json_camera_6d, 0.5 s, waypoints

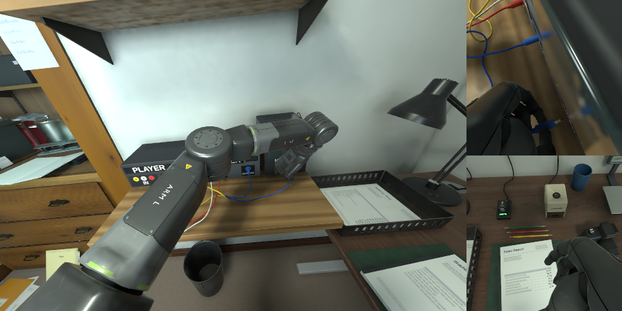R 458 137 169, -8 44 89, 89 43 -13, 50, tips 15 2 125, 15 91 125, 7 43 74, -10 40 66, -21 39 60. L 215 67 594, 40 55 73, 89 -43 -16, 0, tips 18 -36 106, 18 -57 108, 6 -45 63, -10 -42 56, -22 -42 51. Base. Head 33 22. Camera 407, -9 -86 -50
{"right": {"position": [0.458, 0.137, 0.169], "rotation": [0.439, -0.788, 0.431, 0.895, 0.425, -0.134], "gripper": 0.050, "thumb": [0.015, 0.002, 0.125], "index": [0.015, 0.091, 0.125], "middle": [0.007, 0.043, 0.074], "ring": [-0.010, 0.040, 0.066], "little": [-0.021, 0.039, 0.060]}, "left": {"position": [0.215, 0.067, 0.594], "rotation": [-0.226, -0.716, 0.661, 0.888, -0.431, -0.163], "gripper": 0.000, "thumb": [0.018, -0.036, 0.106], "index": [0.018, -0.057, 0.108], "middle": [0.006, -0.045, 0.063], "ring": [-0.010, -0.042, 0.056], "little": [-0.022, -0.042, 0.051]}, "base": [0.000, 0.000, 0.000], "head": [0.569, 0.383]}

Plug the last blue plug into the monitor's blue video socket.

{"right": {"position": [0.458, 0.137, 0.169], "rotation": [0.439, -0.789, 0.430, 0.895, 0.424, -0.134], "gripper": 0.050, "thumb": [0.015, 0.003, 0.125], "index": [0.015, 0.091, 0.125], "middle": [0.007, 0.043, 0.074], "ring": [-0.010, 0.040, 0.066], "little": [-0.021, 0.039, 0.060]}, "left": {"position": [0.214, 0.066, 0.595], "rotation": [-0.224, -0.717, 0.660, 0.888, -0.430, -0.166], "gripper": 0.000, "thumb": [0.019, -0.042, 0.103], "index": [0.020, -0.050, 0.104], "middle": [0.006, -0.045, 0.063], "ring": [-0.011, -0.042, 0.057], "little": [-0.021, -0.041, 0.052]}, "base": [0.000, 0.000, 0.000], "head": [0.569, 0.383]}
